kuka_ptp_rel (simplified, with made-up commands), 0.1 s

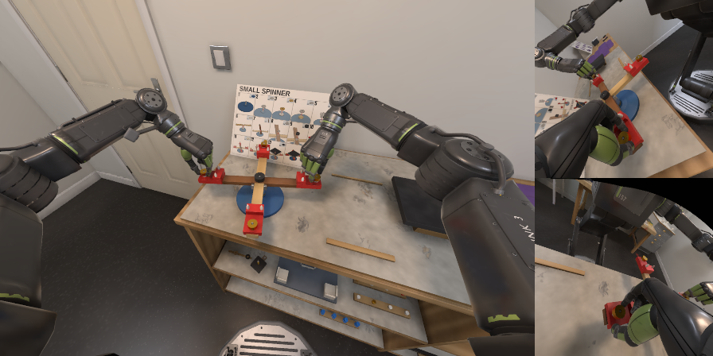R joints 93 19 -88 49 125 -106 -105, 522 -124 135, 0 0 -100, -78 63 0, 20, tips 15 22 125, 15 71 126, 6 44 74, -10 40 66, -22 40 59. L joints 91 46 -85 71 125 -86 -75, 515 231 134, 0 0 -100, 19 98 0, 8, tips 16 -30 124, 16 -62 125, 6 -45 62, -10 -43 55, -22 -42 50. Torso joints 377. Base. Head 3 44. Camera 106 6 510, 72 4 -69, 5 -100 0

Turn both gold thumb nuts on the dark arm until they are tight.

R: PTP_REL {A1 -0.05, A2 0.61, A3 0.13, A4 1.20, A5 0.06, A6 0.28, A7 0.53}
R: GRIP(10.0)
R: SET_thumb({thumb_x 0.0, thumb_y 1.1, thumb_z 0.0})
R: SET_index({index_x 0.0, index_y -1.4, index_z 0.0})
L: PTP_REL {A1 -0.03, A2 0.05, A3 0.01, A4 0.08, A5 0.00, A6 0.16, A7 0.21}
L: GRIP(0.0)
L: SET_thumb({thumb_x 0.5, thumb_y 4.1, thumb_z 1.0})
L: SET_index({index_x 0.4, index_y -2.3, index_z 0.6})
